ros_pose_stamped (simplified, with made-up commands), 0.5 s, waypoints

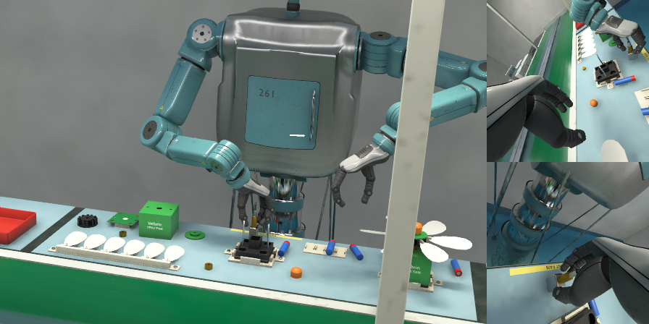R 264 -34 52, 0 0 -100, -68 73 0, 29, tips 15 25 124, 24 69 125, 6 69 125. L 407 232 203, 0 0 -100, -47 88 0, 46, tips 15 -16 124, 21 -77 126, 4 -77 125. Base. Camera 2046 339 810, -93 -21 -31, -24 97 5
right_pose: {position: {x: 0.2643, y: -0.0342, z: 0.0521}, orientation: {x: -0.365, y: 0.931, z: 0.000, w: 0.001}}
right_gripper: {position: 0.0294}
right_thumb: {thumb_x: 0.0152, thumb_y: 0.0246, thumb_z: 0.1243}
right_index: {index_x: 0.0239, index_y: 0.0690, index_z: 0.1251}
right_middle: {middle_x: 0.0065, middle_y: 0.0691, middle_z: 0.1252}
left_pose: {position: {x: 0.4072, y: 0.2318, z: 0.2025}, orientation: {x: -0.244, y: 0.970, z: 0.000, w: 0.000}}
left_gripper: {position: 0.0461}
left_thumb: {thumb_x: 0.0153, thumb_y: -0.0161, thumb_z: 0.1243}
left_index: {index_x: 0.0211, index_y: -0.0772, index_z: 0.1256}
left_middle: {middle_x: 0.0039, middle_y: -0.0771, middle_z: 0.1254}
base: {forward: 0.0000, left: 0.0000, turn_left: 0.000}

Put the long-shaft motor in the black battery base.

right_pose: {position: {x: 0.2644, y: -0.0345, z: 0.0524}, orientation: {x: -0.365, y: 0.931, z: -0.001, w: 0.001}}
right_gripper: {position: 0.0144}
right_thumb: {thumb_x: 0.0153, thumb_y: 0.0325, thumb_z: 0.1243}
right_index: {index_x: 0.0239, index_y: 0.0617, index_z: 0.1251}
right_middle: {middle_x: 0.0065, middle_y: 0.0600, middle_z: 0.1252}
left_gripper: {position: 0.0466}
left_thumb: {thumb_x: 0.0154, thumb_y: -0.0159, thumb_z: 0.1243}
left_index: {index_x: 0.0211, index_y: -0.0773, index_z: 0.1255}
left_middle: {middle_x: 0.0039, middle_y: -0.0765, middle_z: 0.1254}
